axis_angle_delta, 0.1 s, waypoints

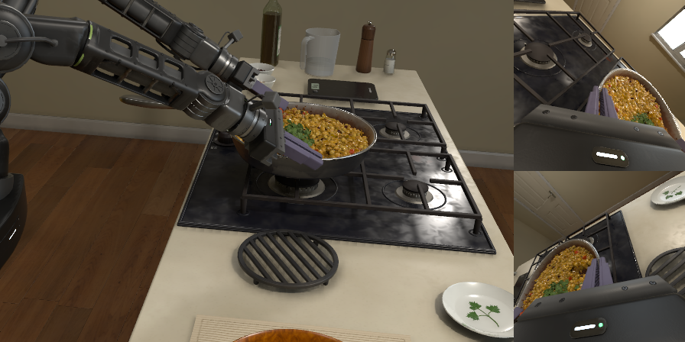R 726 200 133, 79 31 -54, 12 -93 -36, 4. L 649 495 134, 83 13 -54, 38 -85 36, 6. Camera 676 -875 624, -5 90 -44, 100 8 6

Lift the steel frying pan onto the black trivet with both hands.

right position: -0.5 -0.5 0.8; rotation: 0.70 0.19 -0.69 0.7; gripper: 0.0
left position: 0.4 -2.3 0.8; rotation: -0.07 -0.64 -0.76 1.2; gripper: 0.0
